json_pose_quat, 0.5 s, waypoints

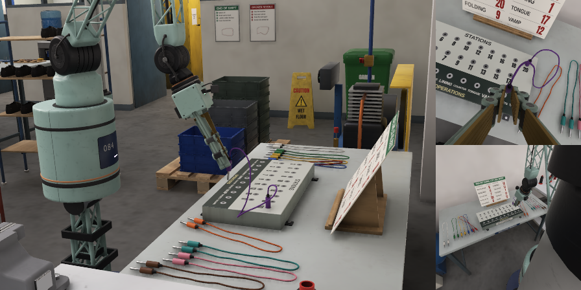R 656 -191 169, 44 0 -90, 19 -98 9, 13. Base. Camera 1190 -1621 633, -35 90 -26, 94 35 -4
{"arm": {"position": [0.656, -0.191, 0.169], "rotation": [0.024, 0.969, 0.102, 0.226], "gripper": 0.013}, "base": [0.000, 0.000, 0.000]}

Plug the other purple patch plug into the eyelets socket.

{"arm": {"position": [0.650, -0.193, 0.129], "rotation": [-0.015, 0.962, 0.068, 0.264], "gripper": 0.000}}
